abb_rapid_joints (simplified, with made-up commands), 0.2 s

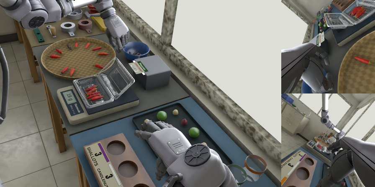R joints -5 25 117 92 -87 -67, 351 -156 887, 0 50 -86, 0 86 50, 96, tips 15 -12 123, 26 105 124, 5 106 125, -16 106 122, -40 102 103. L joints 28 30 64 64 -89 -92, 525 430 807, 11 3 -99, -21 98 1, 11, tips 15 -28 109, 22 -64 110, 5 -43 74, -11 -40 66, -27 -37 59. Torso joints 468. Base. Camera 108 -492 1432, 39 65 -65, 88 -47 6
T_ROB_R: MoveAbsJ [-4.5,25.3,116.9,91.6,-87.3,-67.3], v10, fine, tool0;
T_ROB_R: g_MoveTo 96.0;
T_ROB_R: Set_thumb [15.0,-12.1,123.1];
T_ROB_R: Set_index [25.9,105.4,124.4];
T_ROB_R: Set_middle [5.0,106.3,125.3];
T_ROB_R: Set_ring [-16.1,106.2,121.7];
T_ROB_R: Set_little [-39.7,102.0,103.2];
T_ROB_L: MoveAbsJ [27.6,30.5,64.1,63.6,-89.0,-91.8], v10, fine, tool0;
T_ROB_L: g_MoveTo 10.8;
T_ROB_L: Set_thumb [14.9,-28.1,108.5];
T_ROB_L: Set_index [22.5,-64.4,109.8];
T_ROB_L: Set_middle [5.0,-43.4,74.2];
T_ROB_L: Set_ring [-11.3,-39.9,65.8];
T_ROB_L: Set_little [-27.0,-37.3,59.1];
Set_torso [467.9];
Set_base [0.0,0.0,0.0];

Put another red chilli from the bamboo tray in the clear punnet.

T_ROB_R: MoveAbsJ [-4.5,25.4,116.9,91.6,-87.3,-67.3], v10, fine, tool0;
T_ROB_L: MoveAbsJ [28.2,29.6,60.5,61.4,-101.3,-106.7], v300, fine, tool0;
T_ROB_L: Set_thumb [15.0,-28.1,108.5];
T_ROB_L: Set_index [22.3,-64.5,109.8];
T_ROB_L: Set_middle [5.0,-43.4,73.5];
T_ROB_L: Set_ring [-11.5,-39.9,65.9];
T_ROB_L: Set_little [-27.2,-37.3,59.2];
Set_base [0.0,0.2,0.0];
